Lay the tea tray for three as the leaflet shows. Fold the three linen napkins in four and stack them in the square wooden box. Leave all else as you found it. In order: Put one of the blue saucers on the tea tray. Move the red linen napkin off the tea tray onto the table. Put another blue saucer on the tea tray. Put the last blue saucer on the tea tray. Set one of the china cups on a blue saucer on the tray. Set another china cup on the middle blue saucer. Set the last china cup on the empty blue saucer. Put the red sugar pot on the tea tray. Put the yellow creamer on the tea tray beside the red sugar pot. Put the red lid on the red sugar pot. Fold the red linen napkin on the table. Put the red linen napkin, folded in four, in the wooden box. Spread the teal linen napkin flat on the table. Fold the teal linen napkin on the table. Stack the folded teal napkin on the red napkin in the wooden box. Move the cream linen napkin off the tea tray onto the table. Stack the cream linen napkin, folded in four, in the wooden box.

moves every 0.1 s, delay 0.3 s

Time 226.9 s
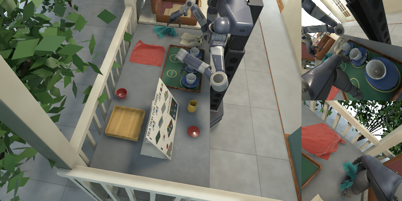C555 R544777647500600500401500516062t515494624i515599625m506544574r490540566l479539560e617778613 L554779526490599503457499410096t515512623i524394624m507394625r490460566l478461560e590723441

L483497508501482503500
L483499506500482503500
L482500505499482503500
L481501504499482503500
L481501504500482503500
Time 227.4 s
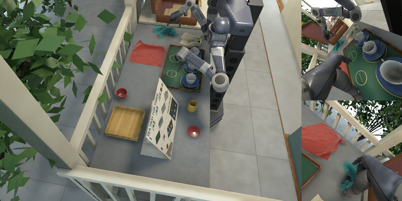C555 R544777647500600500401500516062t515494624i515599625m506544574r490540566l479539560e617778613 L545777530485599501487499401096t515512623i524394624m507394625r490460566l478461560e591726442

L482501504500482503500
L481500505499482503500
L481501505499482503500
L481501504499482503500
L481501504499482503500
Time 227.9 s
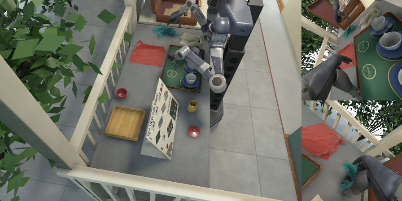C555 R544777647500600500401500516062t515494624i515599625m506544574r490540566l479539560e617778613 L532778532481598493525498403096t515512623i524394624m507394625r490460566l478461560e588732444

L481501504499482503500
L482501504499483502500
L489500503499490501500
L497500501500497501500
hold
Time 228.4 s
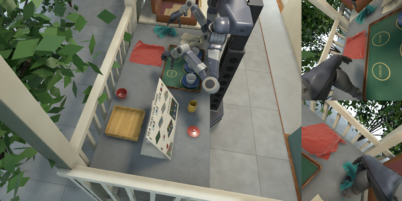C555 R544777647500600500401500516062t515494624i515599625m506544574r490540566l479539560e617778613 L523779534480597486553499415096t515512623i524394624m507394625r490460566l478461560e582744452

R502499500
hold
hold
L491500501499492501500
L481501501499485502500
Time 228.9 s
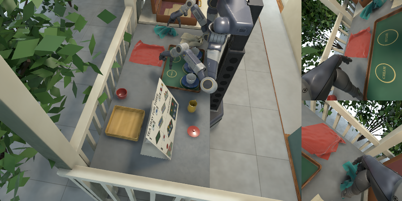C555 R544777647500600500401500516062t515494624i515599625m506544574r490540566l479539560e617777613 L522779534480597486555499417096t515512623i524394624m507394625r490460566l478461560e581745452

L475501499498482502500
L472502495497482502500
L468502491497482502500
L465501486497482502500e478503513
L463501484497482502500e477499511
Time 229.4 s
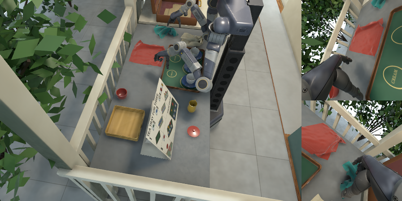C555 R544777647500600500401500516062t515494624i515599625m506544574r490540566l479539560e617778613 L511780533482596478574499433096t515512623i524394624m507394625r490460566l478461560e574751460

L461501483496483502500e475498512
L461501483496483502500e474497512
L462502483496482502500e474495513
L462501483496482502500e474493513
L462501483496483502500e474491514
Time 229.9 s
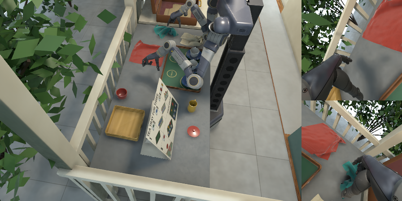C555 R544777647500600500401500516062t515494624i515599625m506544574r490540566l479539560e617778613 L490781524489594467593498462096t515512623i524394624m507394625r490460566l478461560e560751467

L463502482497483502500e476491514
L465502481497484502500e478490514
L469503480497486502500e482491511
L472504478498488502500e485492509
L476505476499489501500e489493507
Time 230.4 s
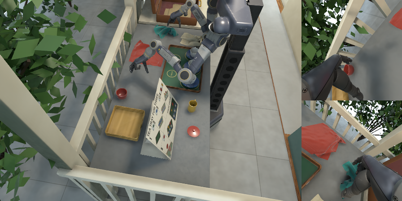C555 R544777647500600500401500516062t515494624i515599625m506544574r490540566l479539560e617777613 L469782515499591459600499495096t515512623i524394624m507394625r490460566l478461560e547747475

L479506476500490501500e491493506
L480506475500491501500
L480506475500491501500
L479506475500491500500
L480506476500492500500
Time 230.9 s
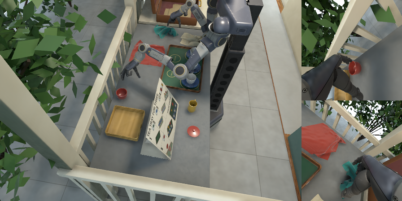C555 R544777647500600500401500516062t515494624i515599625m506544574r490540566l479539560e617777613 L455785502507591458599500516096t515512623i524394624m507394625r490460566l478461560e540743479

L483504478500492501500
L486503482500493501500
L490502487499495501500
L494501492
L498500496500499501500
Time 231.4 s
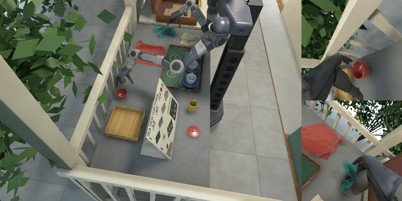C555 R544777647500600500401500516062t515494624i515599625m506544574r490540566l479539560e617777613 L444789489514591461594499533096t515512623i524394624m507394625r490460566l478461560e534738485

hold
L501499500
hold
L501500500
L500502500
L499505498
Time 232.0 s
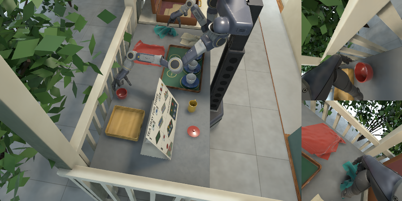C555 R544777647500600500401500516062t515494624i515599625m506544574r490540566l479539560e617777613 L442789487514591461594500534096t515512623i524394624m507394625r490460566l478461560e533737486

L497510497
L497515495499500500500
L497516495
L498515497
L500514498
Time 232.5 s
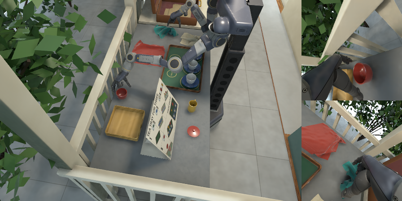C555 R544777647500600500401500516062t515494624i515599625m506544574r490540566l479539560e617777613 L441794486515591460594500534096t515512623i524394624m507394625r490460566l478461560e532737489

L501513499500500500500
L501512499
L501511499
L502508499
L502504500
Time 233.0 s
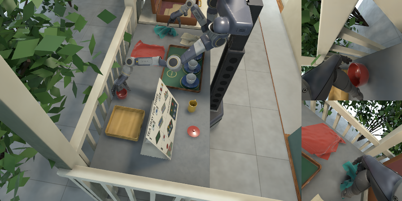C555 R544777647500600500401500516062t515494624i515599625m506544574r490540566l479539560e617777613 L440802484515590460594500534096t515512623i524394624m507394625r490460566l478461560e532739493

L501501500
hold
hold
hold
hold
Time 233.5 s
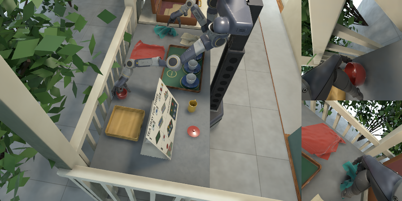C555 R544777647500600500401500516062t515494624i515599625m506544574r490540566l479539560e617777613 L440805484515590460594500534096t515512623i524394624m507394625r490460566l478461560e532739494

hold
L502498500
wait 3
Lt500490501i500511501m500508500
Lt500486501i500515501m500512500
Lt500486501i500513500m500512500
Lt500502501i500499500m500512500
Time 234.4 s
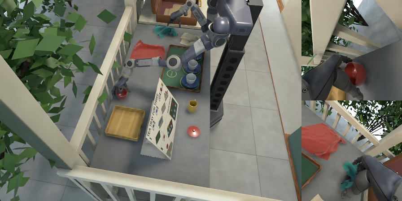C555 R544777647500600500401500516062t515494624i515599625m506544574r490540566l479539560e617777613 L440805484515590460594500534096t515511623i524397625m507396625r490460566l478461560e532739493

Lt500501500i499504501m500501500
Lt499495501i499505501m500502500r500500498l501500498
Lt500482503i499510501m500504500r500500497
Lt500481503i499510501m500507500r500500497l501500497
Lt501484501i499512500m500508499r500500497
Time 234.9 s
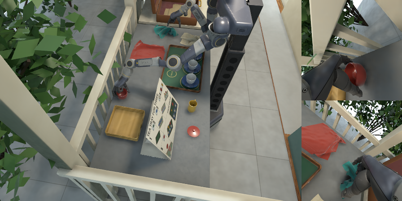C555 R544777647500600500401500516062t515494624i515599625m506544574r490540566l479539560e617777613 L440805484515590460594500534083t515505625i524407626m507407625r490460566l479461559e532739493

Lt501486501m500509499r500500497l501500498
Li499513500r500500497l500500498
Lr500500497l500500498
Li499511501r500500497l500500498
L502498501
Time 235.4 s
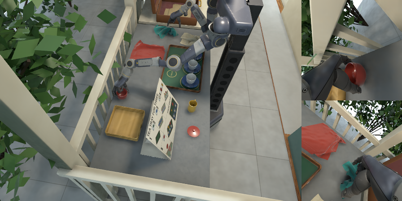C555 R544777647500600500401500516062t515494624i515599625m506544574r490540566l479539560e617777613 L440805484515590460594500534074t515499626i524409626m506410625r490460560l479461555e532739493

L502496501r500499498l500499498
L502492500
L502488500
L502486501r499499499l500499499e499495494
L503486502
L503488501
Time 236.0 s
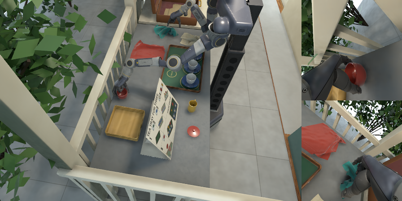C555 R544777647500600500401500516062t515494624i515599625m506544574r490540566l479539560e617777613 L440802484515590460594500534074t515499626i524409626m506410625r491459558l479460552e532739492

L502492501t500487501r500499499l500499499
L501495501
L501497501
hold
hold
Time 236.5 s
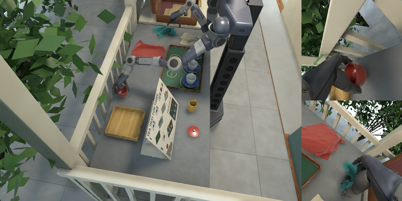C555 R544777647500600500401500516062t515494624i515599625m506544574r490540566l479539560e617777613 L441798485515590460594500534074t515499626i524409626m506410625r490458556l478458551e532738489

L504497505500501500500
L508495511500503500500
L513493519500505500500
L517491527500507500500
L520489534500508500500
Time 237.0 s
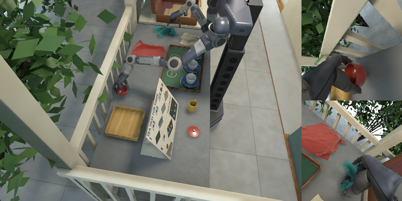C555 R544777647500600500401500516062t515494624i515599625m506544574r490540566l479539560e617777613 L443796488513590459595500532074t515499626i524409626m506410625r490458556l478458551e534739488

L523488538500510500500e508507493
L525489540500511499500e507506494
L526491540500511499500e507507498
L527494540500511499500e507508500
L528496539500511500500e506508501
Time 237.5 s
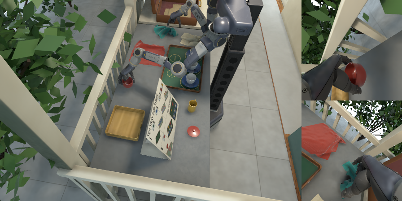C555 R544777647500600500401500516062t515494624i515599625m506544574r490540566l479539560e617778613 L454791507506590458599500514074t515499626i524409626m506410625r490458556l478458551e539744483

L530499539500511500500e506509502
L530499538500511499500e505508503
L531499538500512499500e505508504
L532499537500512500500e505507504
L533500535500512500500e504507504
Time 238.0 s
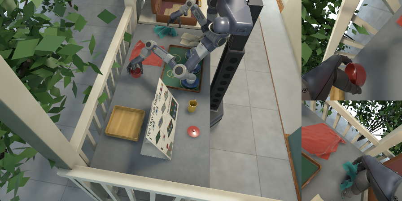C555 R544777647500600500401500516062t515494624i515599625m506544574r490540566l479539560e617778613 L468790526498590457600500494074t515499626i524409626m506410625r490458556l478458551e543749483

L534500535500512499500e503507505
L535499534500512499500e503506506
L535499532500512500500e503505506
L537500531500513500500e502506506
L538500530500513499500e501506507
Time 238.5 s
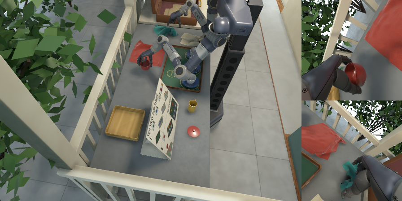C555 R544777647500600500401500516062t515494624i515599625m506544574r490540566l479539560e617777613 L486790546488590459596500471074t515499626i524409626m506410625r490458556l478458551e546753486

L538499529501512499500e501505508
L539499528500512500500
L541500527500513500500
L541500525500513499500
L542500523500512499500
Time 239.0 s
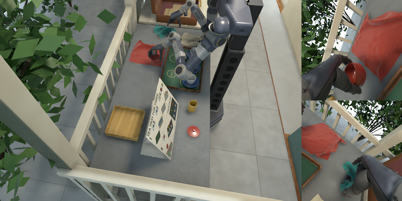C555 R544777647500600500401500516062t515494624i515599625m506544574r490540566l479539560e617777613 L507790562478590463586500449074t515499626i524409626m506410625r490458556l478458551e547756490

L542501522500512500500e499504512
L543504521500513500500e499503512
L543506519500513500500e501505513
L540508517500511499500e502506512
L535509515500510499500
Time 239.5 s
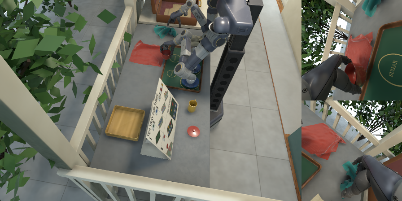C555 R544777647500600500401500516062t515494624i515599625m506544574r490540566l479539560e617777613 L530791575470590469571500430074t515499626i524409626m506410625r490458556l478458551e547759497

L527510511500508500500
L519510507501505500500
L510509503t500488501m499506500r500499500
L504506500500501500500
Lt500486501i500512500m500508500
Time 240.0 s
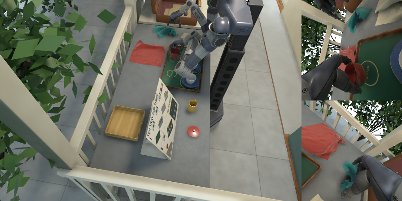C555 R544777647500600500401500516062t515494624i515599625m506544574r490540566l479539560e617777613 L547797582466591475558500418074t515499626i524409626m506410625r490458556l478458551e549762502

L501500500
hold
hold
hold
hold
L500500499
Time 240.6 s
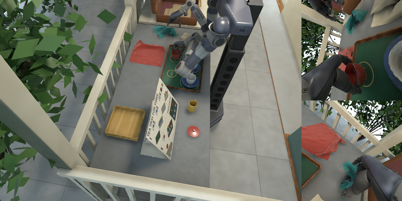C555 R544777647500600500401500516062t515494624i515599625m506544574r490540566l479539560e617777613 L547798583465591475557500418074t515500626i524410626m507411626r490457556l478458551e550762502

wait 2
L501499499
hold
Lt501485501i498510500
L501500499
L501501499
L501502500
L501504500
L501505500
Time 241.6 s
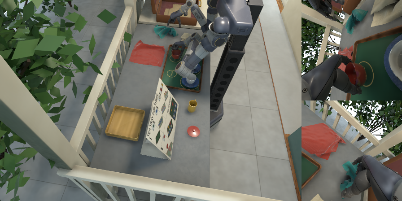C555 R544777647500600500401500516062t515494624i515599625m506544574r490540566l479539560e617777613 L547799582465591475557500418074t515500626i523410626m506411626r490457556l478458551e549762501

L500506499
L500506499
L501505499
L501504500
L501503500
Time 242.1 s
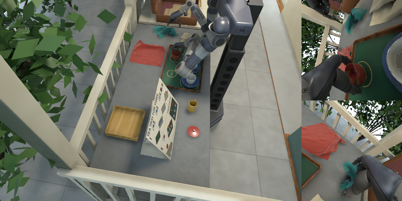C555 R544777647500600500401500516062t515494624i515599625m506544574r490540566l479539560e617777613 L547802582465591475557500418074t515500626i523410626m506411626r490457556l478458551e550762501

hold
L500500499
hold
hold
Lt500489501i500508500m500505500
